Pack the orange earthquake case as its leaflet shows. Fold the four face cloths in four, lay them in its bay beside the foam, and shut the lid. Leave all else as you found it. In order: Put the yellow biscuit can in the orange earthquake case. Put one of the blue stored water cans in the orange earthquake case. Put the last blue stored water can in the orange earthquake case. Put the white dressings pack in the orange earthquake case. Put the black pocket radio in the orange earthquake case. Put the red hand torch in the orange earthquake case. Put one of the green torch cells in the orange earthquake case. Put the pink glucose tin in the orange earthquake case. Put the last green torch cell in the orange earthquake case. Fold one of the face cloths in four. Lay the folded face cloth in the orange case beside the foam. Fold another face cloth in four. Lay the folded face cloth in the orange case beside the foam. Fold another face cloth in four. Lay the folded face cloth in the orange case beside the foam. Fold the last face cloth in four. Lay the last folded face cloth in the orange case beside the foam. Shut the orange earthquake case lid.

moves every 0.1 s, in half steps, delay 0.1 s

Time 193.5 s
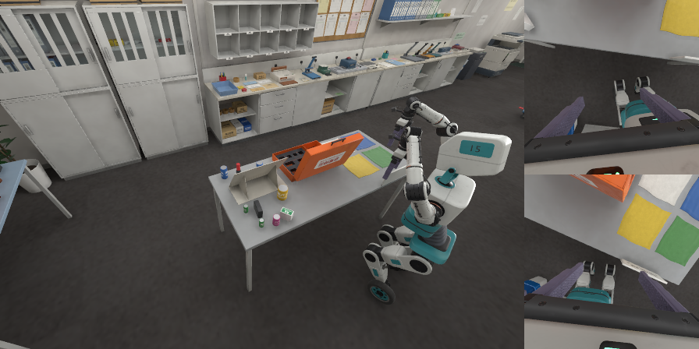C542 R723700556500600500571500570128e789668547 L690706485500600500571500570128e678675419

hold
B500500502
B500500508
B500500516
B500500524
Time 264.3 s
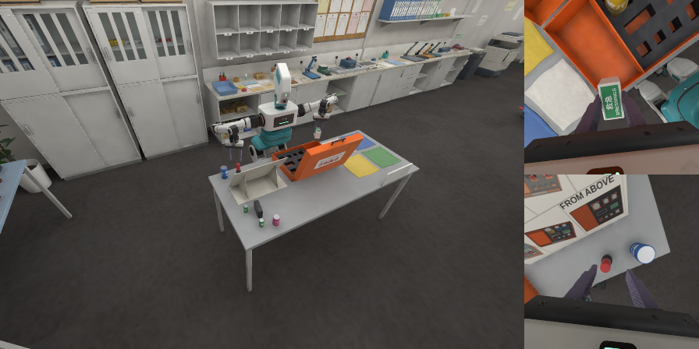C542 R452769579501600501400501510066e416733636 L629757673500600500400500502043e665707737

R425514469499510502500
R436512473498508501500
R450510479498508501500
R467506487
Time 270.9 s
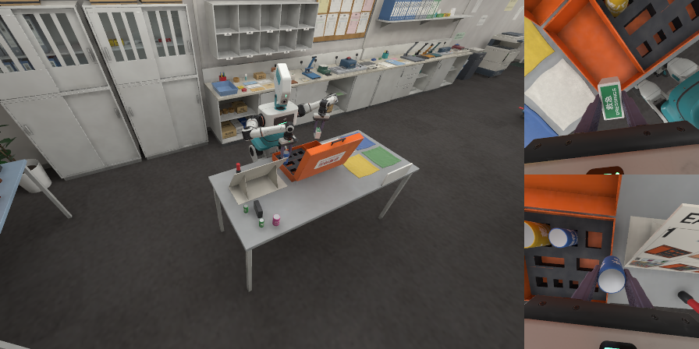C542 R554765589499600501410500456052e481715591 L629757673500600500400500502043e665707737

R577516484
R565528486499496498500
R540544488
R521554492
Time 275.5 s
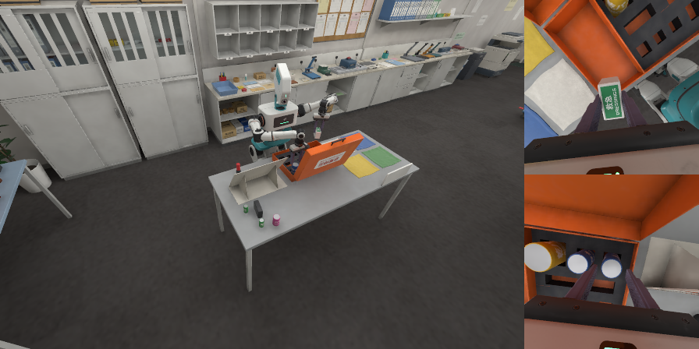C542 R573774585500600500412500452065e499719591 L629757673500600500400500502043e665707737

hold
hold
R487494504 L485502485500508500500
R474488510 L468504469500518500500
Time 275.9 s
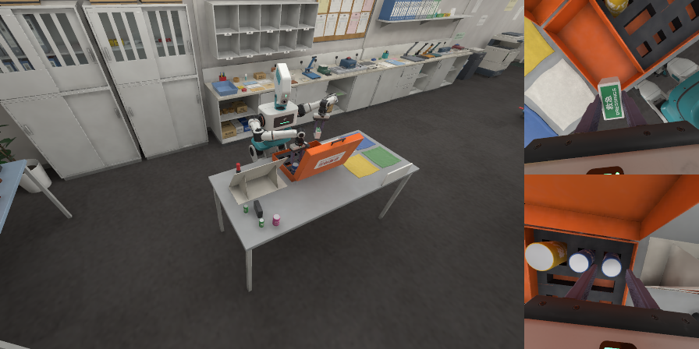C542 R573773585500600500412500452065e499718591 L628757673500600500400500503043e665707737

R460480513 L450506456500526500500
R451474516 L441510446500532500500e485458427
R447470517 L435510441498536501500e479458421
R445472518 L435510440498536501500
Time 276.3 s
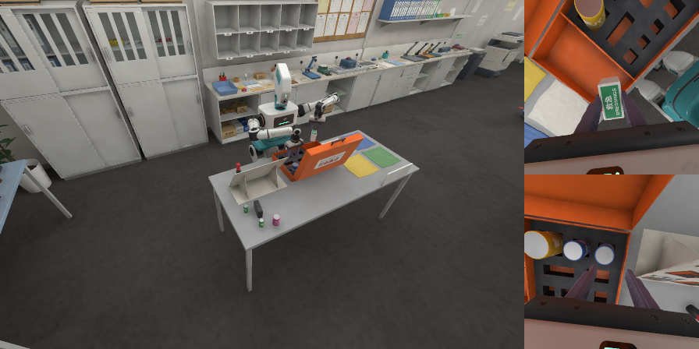C542 R563769588500600500412500452065e491717591 L617759663500600501403500524043e663700724

R447472519 L437510439498534501500
R447472517e450478508 L439510438498532501500
R444478516e446468513 L440510436498530501500
R441482513501502502500 L442510433498526501500
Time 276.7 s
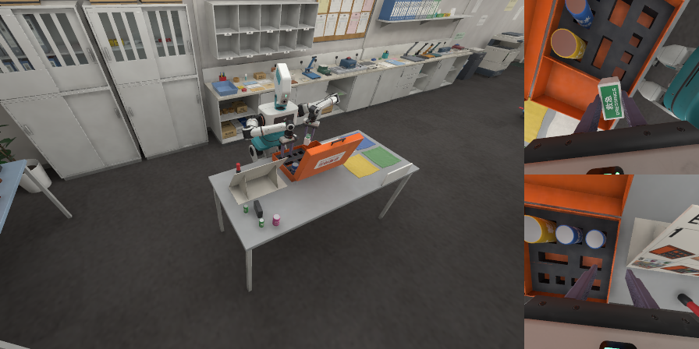C542 R552762592501600500412500452065e480714592 L603762649501600500412500548043e657693705

R440488507501504502500 L443512433499524502500e459494422
R438494503502506499500 L443512433499526502500e456496427
R438494503502506499500 L445510432498526501500
R437494504501506502500 L445510432498524501500
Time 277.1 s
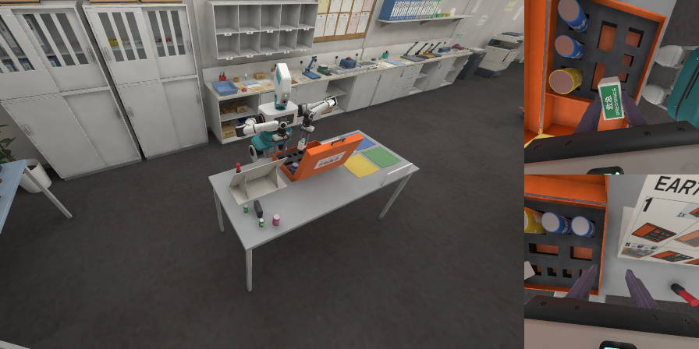C542 R538760594501600500410501455065e467712594 L590764635500600501423500564043e647692687

R437496504501506502500 L444512435498524501500
R437496504 L443512433498526501500e443510437
R438494503500504500500 L443510433498526501500
R438494503501506502500 L446512434498524501500
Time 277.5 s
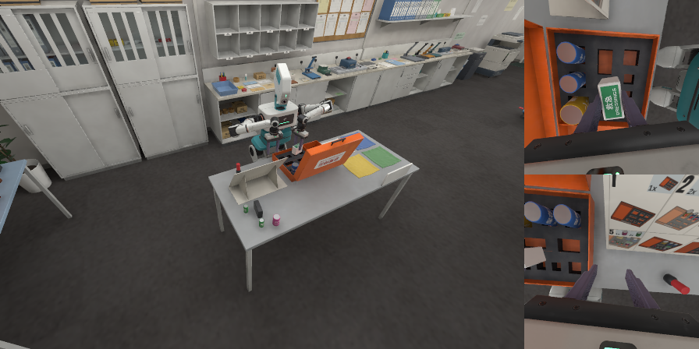C542 R524759595501600500409500458065e454715599 L578767620500600501437499578043e635694672

R438496503501506502500 L451522439498522501500
R436496502501506502500 L459536449498520499500
R442496502 L472550466498514499500e466526470
R449494504500504500500 L485558484498506501500e484524482
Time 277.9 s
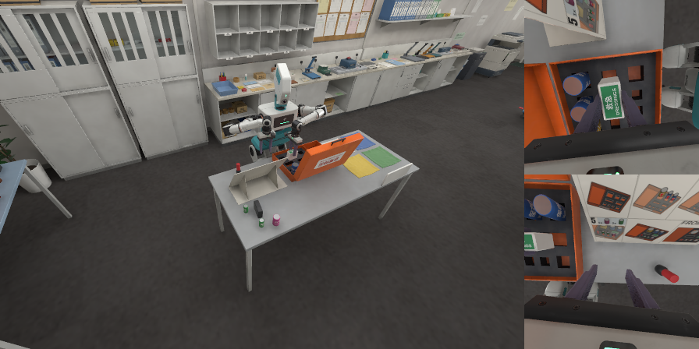C542 R511758596500600500407500463065e443718605 L567773609500600500451500587043e623700661

R459496503500504500500 L496554493e499524488
R469498501501504502500 L498542499e502520491
R484500501 L500522500e501510496
Le499502498
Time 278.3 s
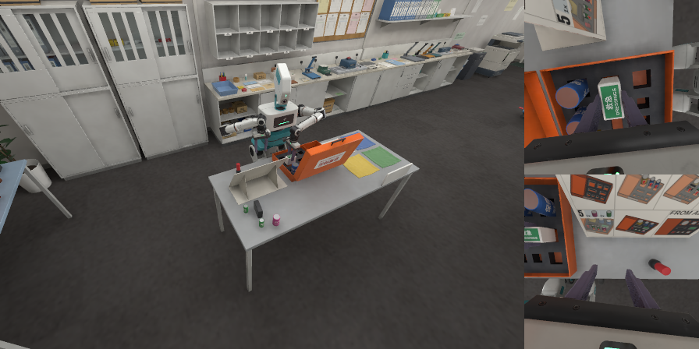C542 R503757596500600500406500465065e436721610 L566783607500600500452500588043e621705657

L502500499500500500500
hold
hold
L501504502
L501510502
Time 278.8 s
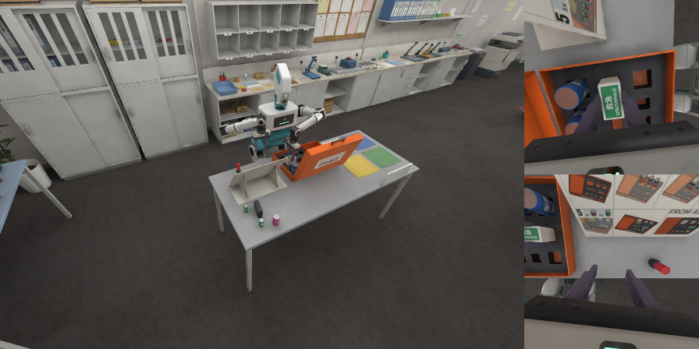C542 R502757596500600500406500465065e435721610 L566784607500600500452500588043e621706657

L500514500
L500516500
L500516500
L500512500
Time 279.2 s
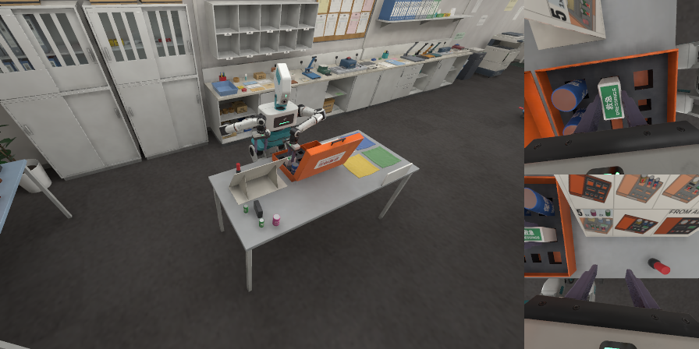C542 R502757596500600500406500465065e435721610 L566787607500600500452500588043e621707657

hold
hold
hold
L500506500
L500514500
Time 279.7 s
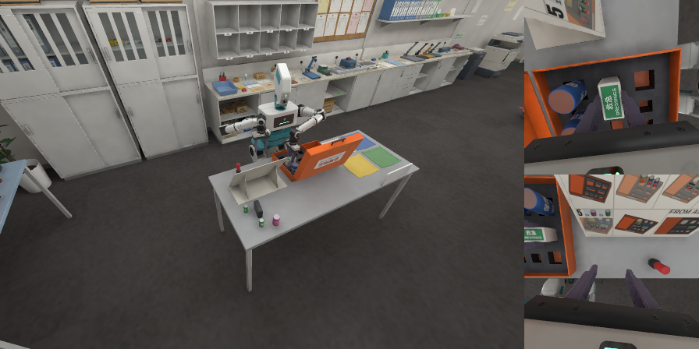C542 R502757596500600500406500465065e435721610 L566788607500600500452500588043e621708657

L498522501
L500526500
L500522500
L500516500
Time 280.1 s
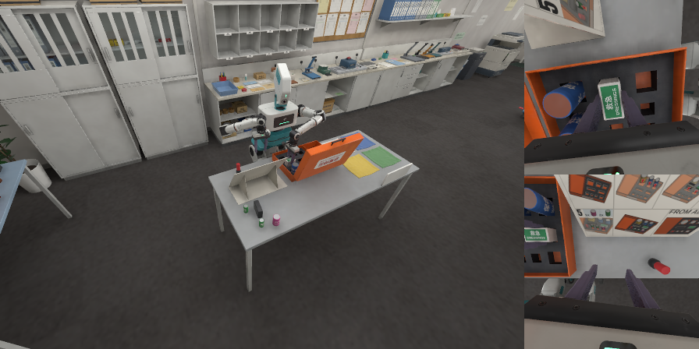C542 R502757596500600500406500465065e435721610 L566793607500600500452500588043e621710656

hold
hold
L500502500500500500515
hold
hold
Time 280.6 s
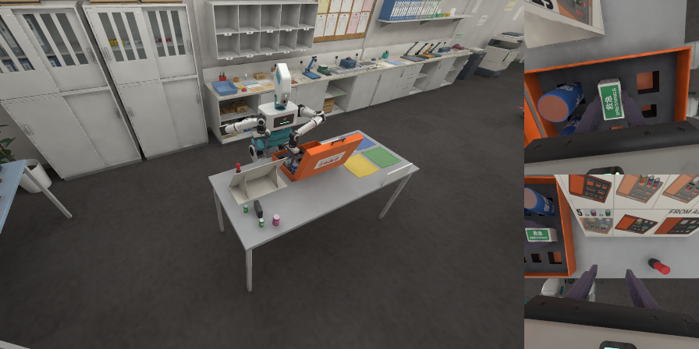C542 R502757596500600500406500465065e435721610 L566795607500600500452500588043e621711655

hold
hold
hold
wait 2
L500480500e497482505
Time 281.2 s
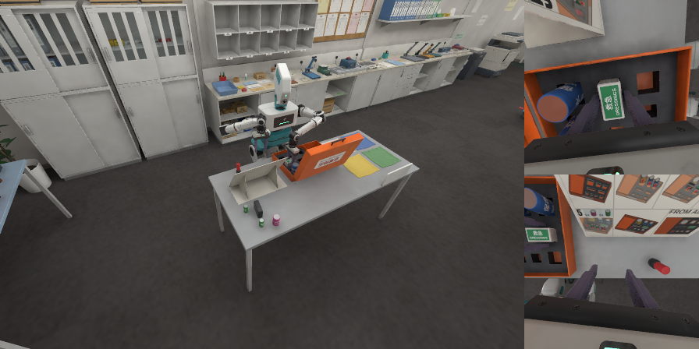C542 R502757596500600500406500465065e435721610 L566795607500600500452500588058e621711655

L500458500
R500498500 L501438502
L504428505
L513438515500488500500
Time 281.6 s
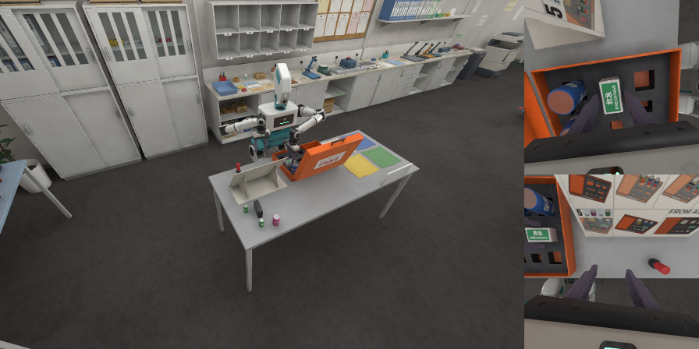C542 R502757596500600500406500465065e435721610 L566787607500600500452500588058e621707657

L522454527500476500500
L529466537502470499500e530466533
L533474545502468499500
L533478545500466500500
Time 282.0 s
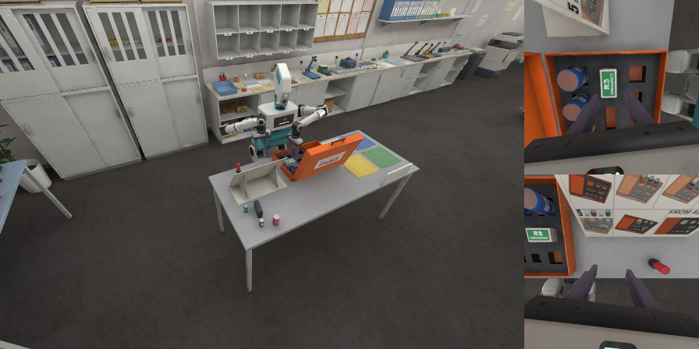C542 R503757596500600500406500465065e435721610 L570775613500600500440500580058e626700663

L533478545500466500500
L535480544502466499500
L535486544502468501500e533480543
L537490541502468501500
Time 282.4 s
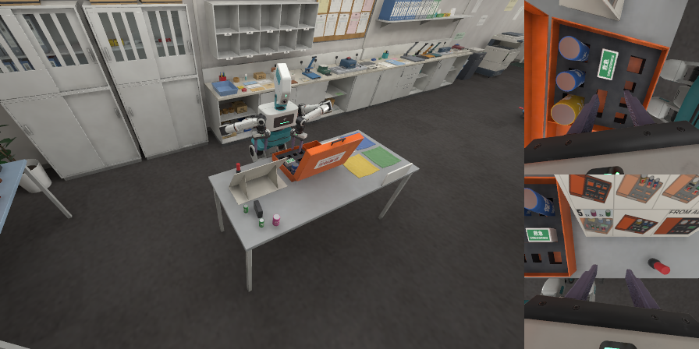C542 R502757596500600500406500465065e435721610 L578771623500600499421501561058e635694671

R500500500 L539494541502466499500
L539498543502466499500
L539496543500466500500
L539496541502466499500e526488549
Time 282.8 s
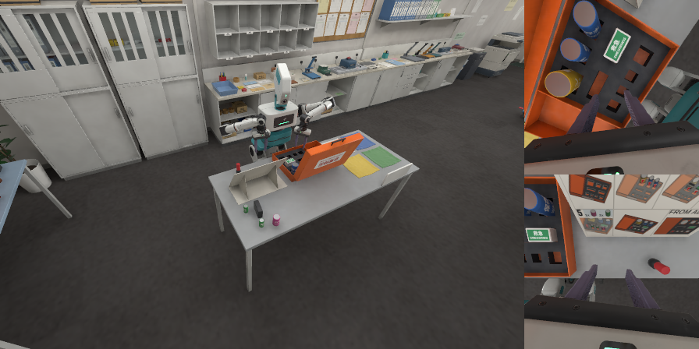C542 R502757596500600500406500465065e435721610 L586769632500600500408500539058e642691681

L539496541502466499500
L539496541502466499500
L539498541502466499500
L539498541500468500500
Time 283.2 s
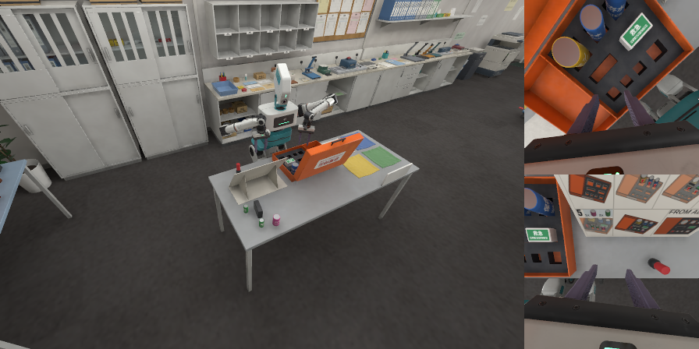C542 R502757596500600500406500465065e435721610 L595768641500600500401500514058e649690693

L539498541500468500500
L536496538502470499500e516496549
L530496533502472499500
L524498526502478499500
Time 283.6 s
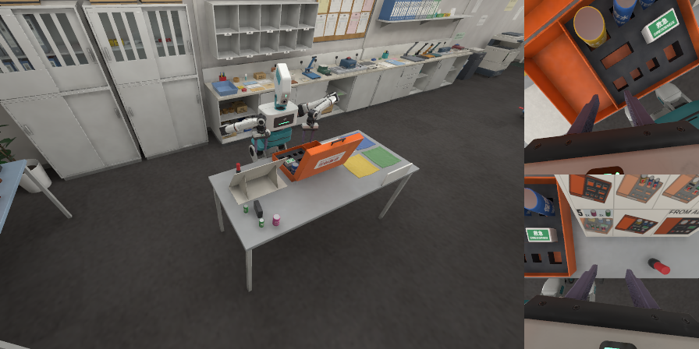C542 R503757596500600500406500465065e435721610 L604768649500600500401500490058e654690704

L519500522502484499500
L512500511
L503498503499498498500
hold
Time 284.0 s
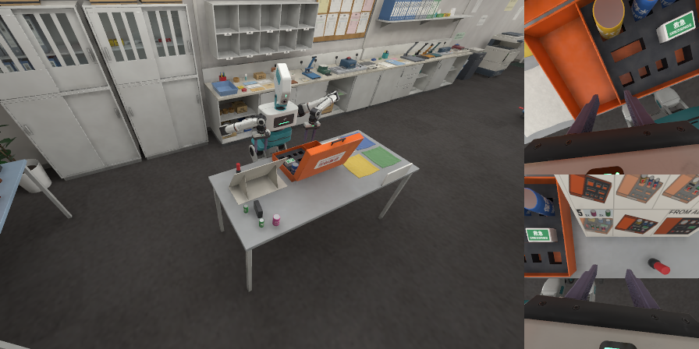C542 R503757596500600500406500465065e435721610 L608767654500600500403500477058e657691710

L499500498500500500500
L500500500
R500492500e499488502 L500492500e500492500
R500478500e499474502 L500478500e500476500
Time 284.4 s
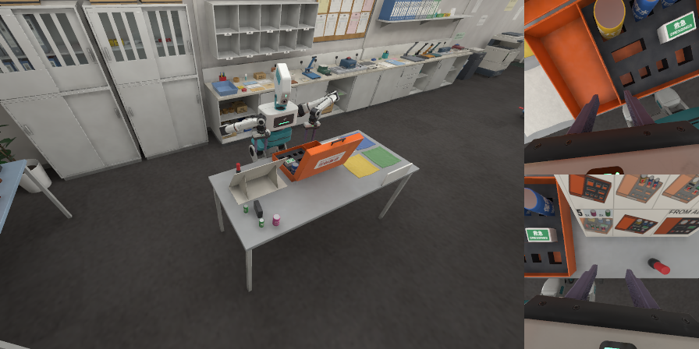C542 R502757596500600500406500465065e435721610 L608767654500600500403500477058e657691710

R500464500e498464501 L500464500e500462500
R500454500e500456500 L500454500e500456500
R500444500e504452499 L500446500e499454502
R500450500e502456499 L500450500e499456502
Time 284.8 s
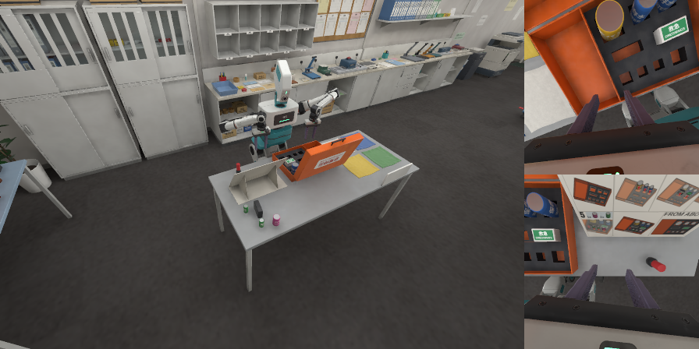C542 R502750596500600500406500465065e435713610 L608760654500600500403500477058e656684710

R500460500e500460500 L500458500e500460500
R500462500e500460500 L500462500e499460498
R500460500e500460500 L500460500e500460500
R500460500e500462500 L500462500e500460500
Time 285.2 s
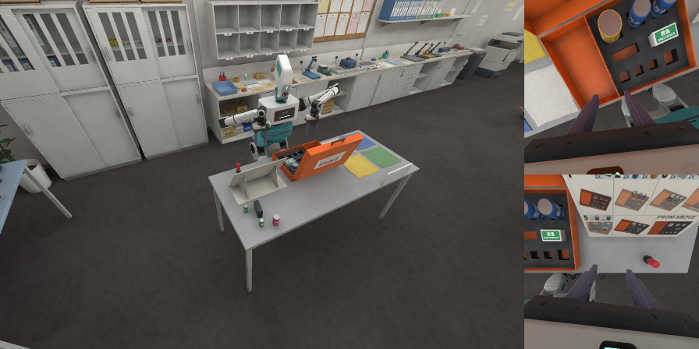C542 R502740596500600500406500465065e436704610 L608750654500600500403500477058e656674711

R500462500e500462500 L500462500e500462500
R500466500e498462501 L500466500e501462498
R500474500e497466503 L500474500e501464498
hold
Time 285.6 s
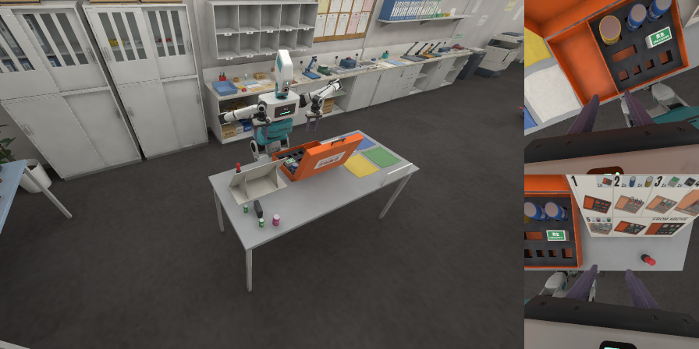C542 R502731596500600500406500465065e436695610 L608741654500600500403500477058e656666711

hold
hold
hold
hold
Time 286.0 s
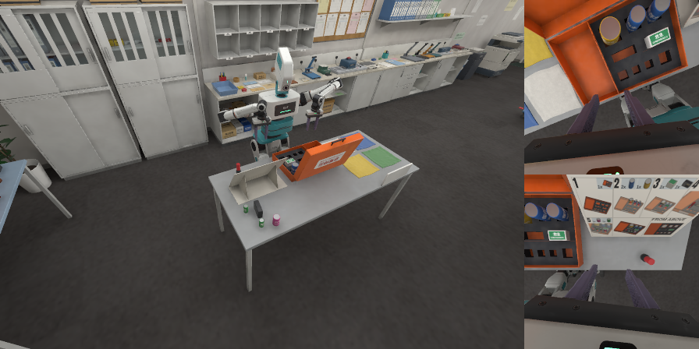C542 R502730596500600500406500465065e435693610 L608740654500600500403500477058e656663710

hold
B499500497
B497500491
B495500484
B493500477
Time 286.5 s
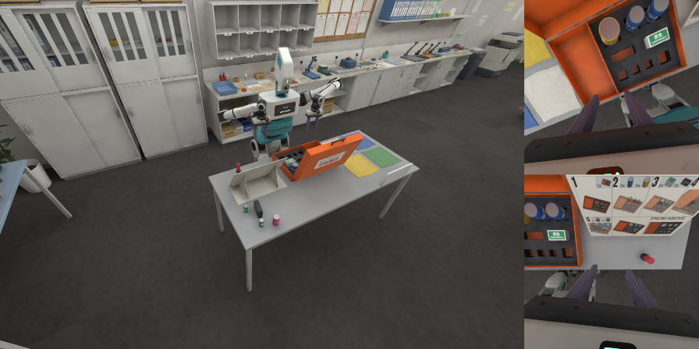C542 R501730597500600500406500466065e434693612 L607740653500600500402500478058e656663709

B491500470
B489500464
B487501458
B485501452
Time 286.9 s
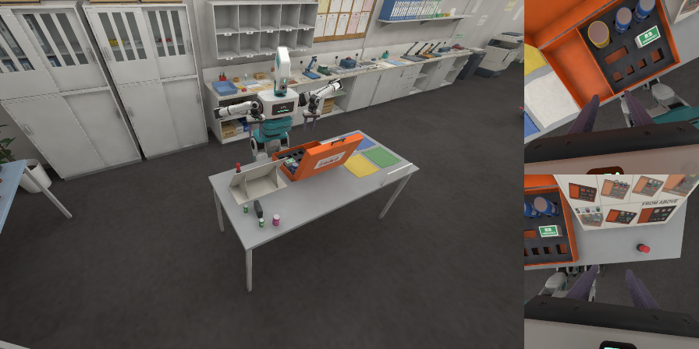C542 R490730604500600500403500475065e424693624 L600740650500600500401500487058e654663702

L498500501 B483501447
R498500501 B482501442
B481501438
B479501433
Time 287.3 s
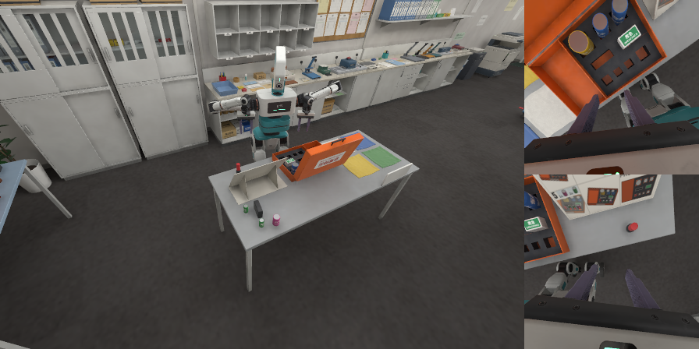C542 R471730619500600500400500490065e410693649 L587740647500600500400500503058e649663689

L499498498 B478501429
R499498502 B477502426
L500500500 B476502423
B475502420
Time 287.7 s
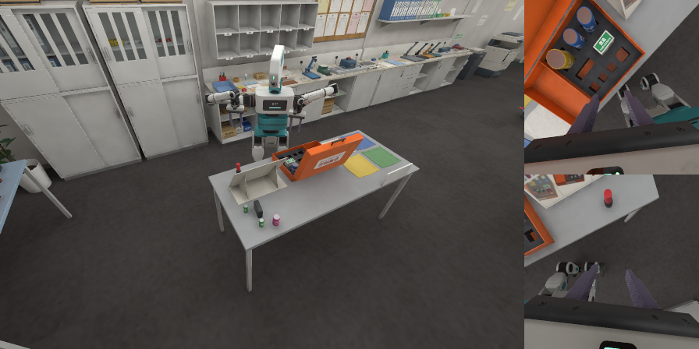C542 R450730643500600500401500512065e397693686 L569740646500600500403500524058e639663674

B475502419
B475502418
B474502416
B474502416
